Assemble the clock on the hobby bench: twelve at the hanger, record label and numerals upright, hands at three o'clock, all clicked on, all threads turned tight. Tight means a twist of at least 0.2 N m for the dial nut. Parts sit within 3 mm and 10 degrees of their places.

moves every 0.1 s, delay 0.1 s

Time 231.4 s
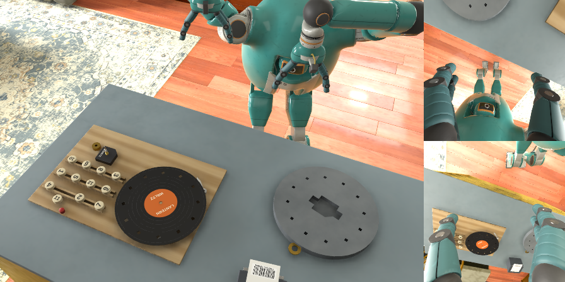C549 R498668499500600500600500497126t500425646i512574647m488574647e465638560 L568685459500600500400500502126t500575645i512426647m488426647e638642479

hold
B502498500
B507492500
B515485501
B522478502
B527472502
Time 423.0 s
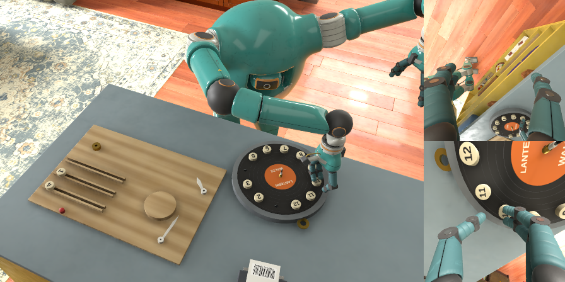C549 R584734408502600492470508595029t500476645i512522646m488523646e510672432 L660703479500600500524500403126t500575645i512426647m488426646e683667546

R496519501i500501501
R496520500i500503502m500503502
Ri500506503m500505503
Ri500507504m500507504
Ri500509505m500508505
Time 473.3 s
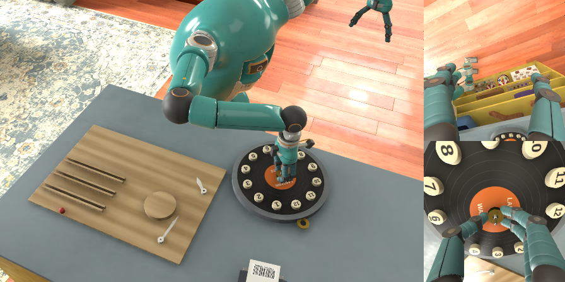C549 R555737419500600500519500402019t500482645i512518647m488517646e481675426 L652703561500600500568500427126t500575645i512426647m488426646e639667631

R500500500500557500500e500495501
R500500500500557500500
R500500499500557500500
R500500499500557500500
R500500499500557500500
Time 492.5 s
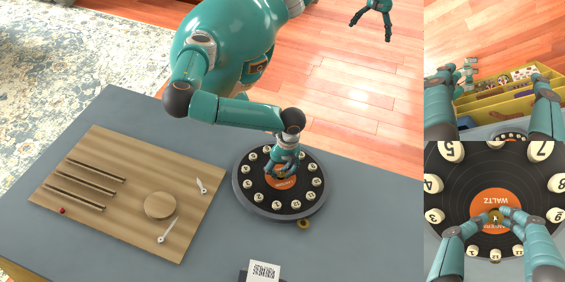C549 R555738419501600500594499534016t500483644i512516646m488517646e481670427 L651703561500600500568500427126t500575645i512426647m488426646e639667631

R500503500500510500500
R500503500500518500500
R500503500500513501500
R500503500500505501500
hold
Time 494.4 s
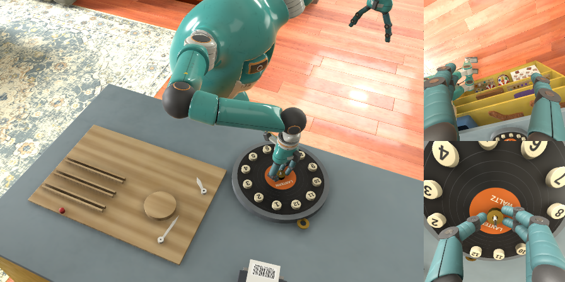C549 R555738419500600500564500577025t500479644i512520646m488521646e481670427 L652703561500600500568500427126t500575645i512426647m488426646e639666631

R501499499500453500500m500499500e501500500
R501499500500456500500
R501499501499472500500t500501500
hold
R500500500500498500500
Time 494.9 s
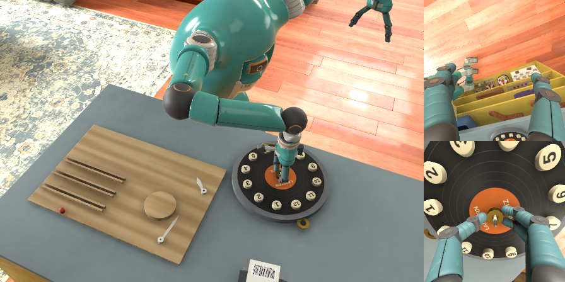C549 R555738419500600500500500600024t500479644i512520646m488520646e482671427 L652703561500600500568500427126t500575645i512426647m488426646e639667631

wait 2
Rt500502501i500498501m500498501
Rt500503501i500497501m500497501
Rt500498501i500496501m500497501
Ri500501500m500495500
Rt500507497i500495498m500496498
Rt500522491i500485494m500486494
Rt500526488i500481492m500482492
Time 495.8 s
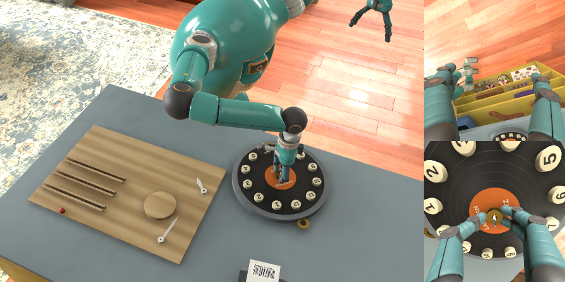C549 R556737419500600500500500600022t500479645i512518647m488517647e482671427 L652703561500600500568500427126t500575645i512426647m488426646e639667631

Rt500523490
hold
Rt500523490i500482493m500482493
R500500500500504500500t500523489m500481492
R500501500500524500500t500524489i500481492
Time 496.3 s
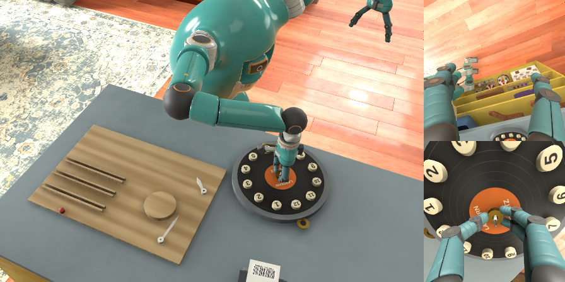C549 R556738419500600500500500600017t500482645i512517646m488517646e482671427 L652703561500600500568500427126t500575645i512426647m488426646e639667631

R499503500500541500500t500525488i500480492m500480491
R499503500500531500500
R499503500500512500500t500527487i500478491m500478491
Rt500530484i500476489m500476489
Rt500531483i500475489m500475489
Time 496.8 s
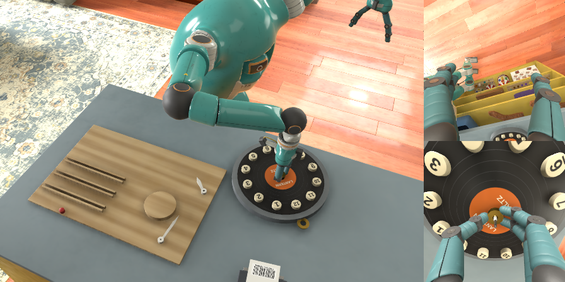C549 R555738419500600500541500591017t500482645i512516646m488516646e482671427 L652703561500600500568500427126t500575645i512426647m488426646e639667631

R500503500500502500500
R500503500500517500500e501496501
R499502500500533500500
R499502500500542500500
R499503500500543500500
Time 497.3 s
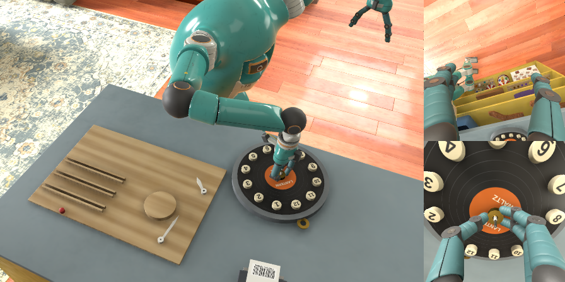C549 R555738419501600500568500573016t500482644i512516646m488516646e482670427 L652703561500600500568500427126t500575645i512426647m488426646e639667631

R499502500500543500500
R499502500500540500500
R500502500500526501500
hold
R499502500500502500500
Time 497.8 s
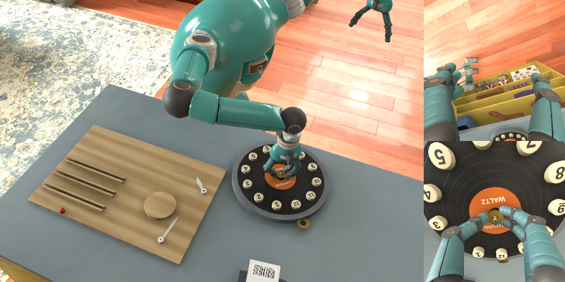C549 R555738419500600500598500519016t500482644i512516646m488516646e482670427 L652703561500600500568500427126t500575645i512426647m488426646e639667631

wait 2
Rt500524489i500481492m500481492
Rt500508497i500493498m500493498
Rt500499500i500501500m500501500
Rt500498500i500502500m500502500
Rt500498500i500502500m500502500
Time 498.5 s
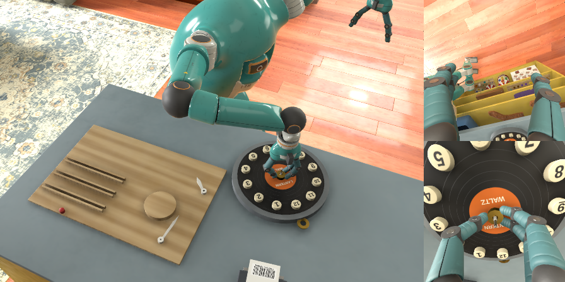C549 R555738419501600500598499518020t500481645i512518646m488518646e481670427 L652703561500600500568500427126t500575645i512426647m488426646e639667631

hold
R500503499500495500500m500501500
R500503499500476500500i500501500m500501500e501499500
R500502499500455501500
R500502499500444501500m500501500
R500502499500442500500
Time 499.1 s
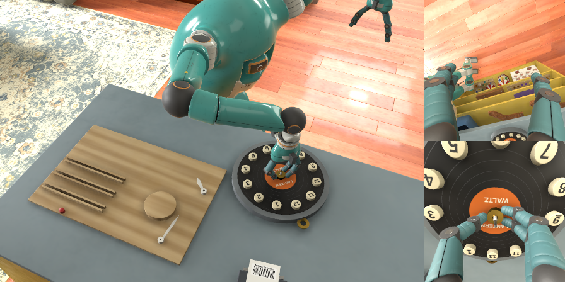C549 R555738419500600500587500549023t500479644i512520646m488519646e482670427 L652703561500600500568500427126t500575645i512426647m488426646e639666631

R500502499500442500500
R500502500500442500500e500500500
R500502500500442500500
R500502500500442500500
R501502500500442500500
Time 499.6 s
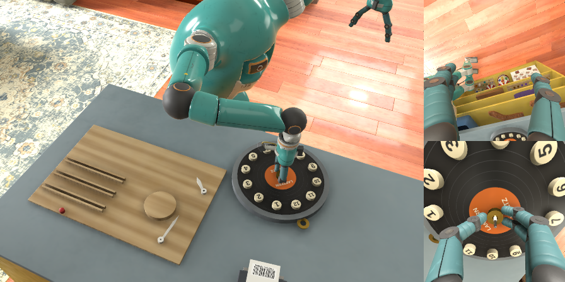C549 R556738419501600500501500600024t500479645i512520646m488520646e481671427 L652703561500600500568500427126t500575645i512426647m488426646e639666631

R501502500500442500500
R500502500500442500500e500500500
R500501500499442500500
R500501501499442500500
R500501501500442501500i500499501
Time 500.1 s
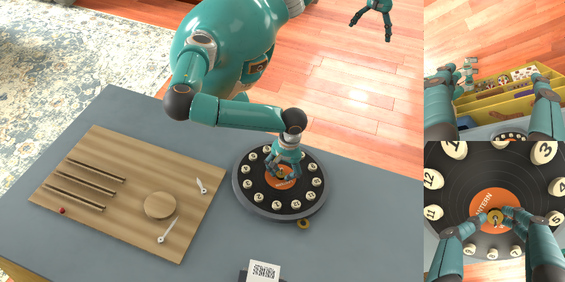C549 R556738419501600500414501550024t500479645i512520646m488520646e482672427 L652703561500600500568500427126t500575645i512426647m488426646e639666631

R499501500500442501500t500501500m500500501
R500501500500443500500e499501500
R500501500500443500500
R500501500500443500500
R499501500500443500500m500500499
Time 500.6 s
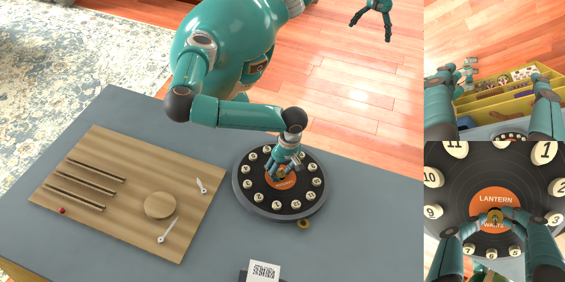C549 R556738419500600500414500449023t500479645i512519646m488520646e482674426 L652703561500600500568500427126t500575645i512426647m488426646e639667631

R499501500500443500500t500501499e498501500
R499501500501443500500i500499499
R499501500501443500500
R499501500500443500500i500500499
R499500500500443500500t500502500e498501500
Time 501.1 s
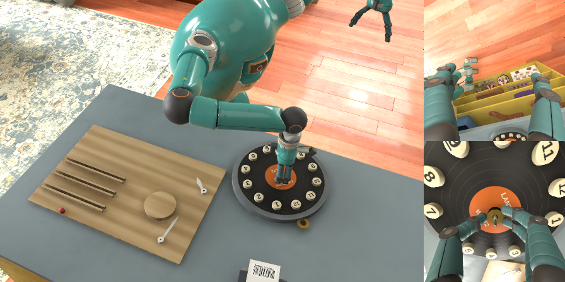C549 R556738419500600500502500400023t500479644i512519646m488520645e481675426 L652703561500600500568500427126t500575645i512426647m488426646e639667631

R500500500500443500500
R500500500500443500500t500501500
R500500499500443500500i500499500m500500501e500501500
R500500499500447500500
R499500499500467500500i500498500
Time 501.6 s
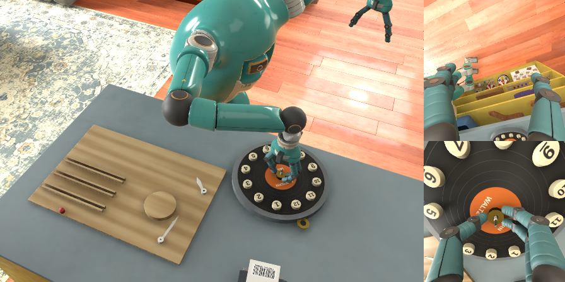C549 R555738419500600500592500461023t500480644i512520646m488520646e481676426 L652704561500600500568501427126t500575645i512426647m488426646e639667631

R500500500500488500500i500499500
hold
hold
Rt500497501i500497500m500501500
hold
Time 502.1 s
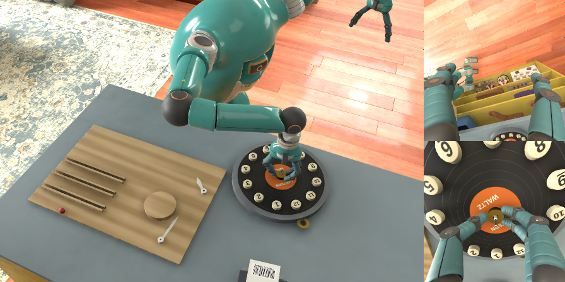C549 R555738419500600500598499480023t500480644i512520646m488520646e481677426 L652703561500600500568500427126t500575645i512426647m488426646e639667631

Rt500498501i500501501
Rt500512496i500493497m500491497
Rt500522491i500485494m500482494
Ri500485494
hold
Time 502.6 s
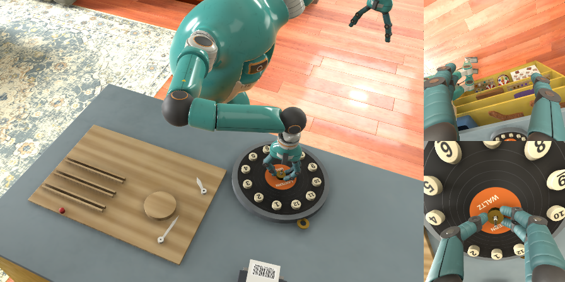C549 R555738419500600500598500479018t500482644i512517645m488518646e481677426 L652703561500600500568500427126t500575645i512426647m488426646e639667631

Rt500520490i500485494m500483493
R500500500500502500500t500522490i500483494m500481493
R500501500500515500500
R500501500500529500500t500523489i500483493m500480492
R500502500500536500500i500483493e502498500
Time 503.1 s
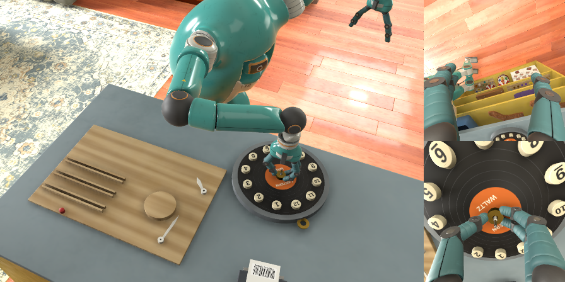C549 R555738419501600500594499465018t500482644i512516645m488518646e481677426 L652703561500600500568500427126t500575645i512426647m488426646e639667631

R500503500500535500500t500524489i500482493m500479492
R500503500501522500500t500526487i500481492m500478491
R500503500501508501500t500528486i500479491m500477490
Rt500529484i500478490m500475489
R500503500500500500500
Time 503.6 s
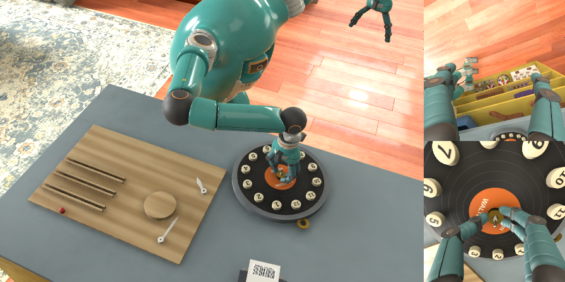C549 R556738419500600500572500431017t500482644i512516645m488517645e481676426 L652703561500600500568500427126t500575645i512426647m488426646e639666631

hold
hold
R500503500501515500500
R500503500501531500500
R500503500500537500500e502496501
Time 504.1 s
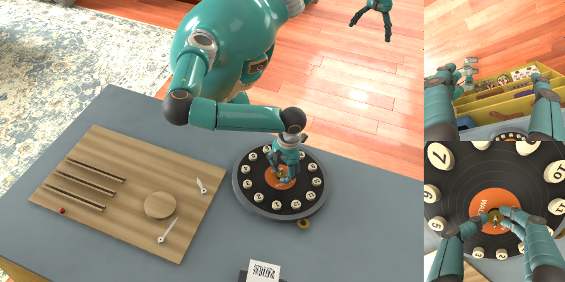C549 R556738419501600500561499421017t500482644i512516645m488517645e481676426 L652703561500600500568500427126t500575645i512426647m488426646e639666631

R500503500500535501500
R500503500501522501500
R500503500501508500500
hold
hold
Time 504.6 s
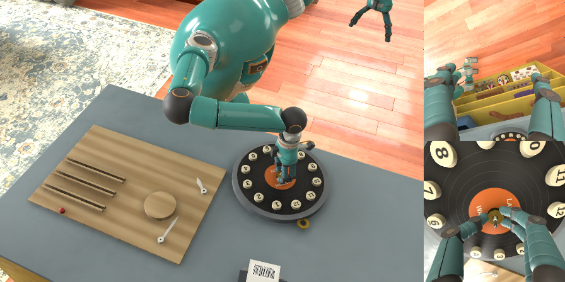C549 R556738419500600499525499403017t500482644i512516645m488517645e481675426 L652703561500600500568500427126t500575645i512426647m488426646e639667631

R500503500501518500500
R500503500501535500500
R500503500501542500500
R501503500500543500500
R501503500501544500500
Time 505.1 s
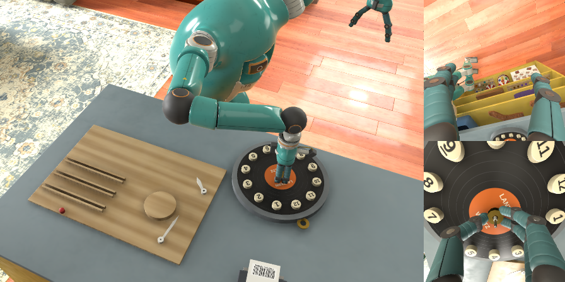C549 R556738419501600499477500403017t500482644i512516645m488517645e481675426 L652703561500600500568500427126t500575645i512426647m488426646e639667631

R500503500501541500500e502498500
R500503500501526500500
hold
hold
hold
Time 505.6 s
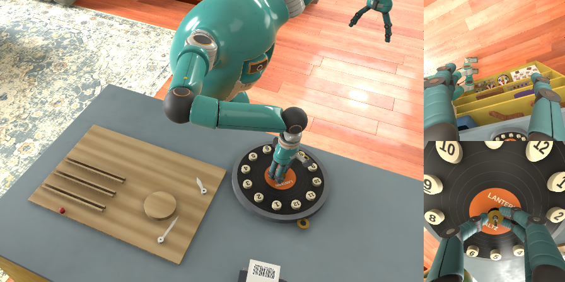C549 R556738419500600500435500424017t500482644i512516645m488517645e482674426 L652703561500600500568500427126t500575645i512426647m488426646e639666631

R500503500500515500500
R500503500500531500500
R500503499501537500500
R500503499501535500500
R500503500500523500500
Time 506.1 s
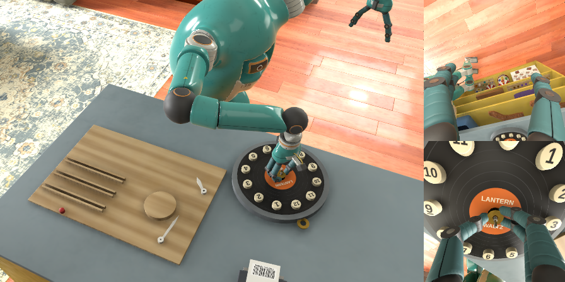C549 R556738419500600500410500457017t500482644i512516645m488517645e482674426 L652703561500600500568500427126t500575645i512426647m488426646e639666631

hold
hold
hold
R500503500500515499500e500496501
R500503500500531499500
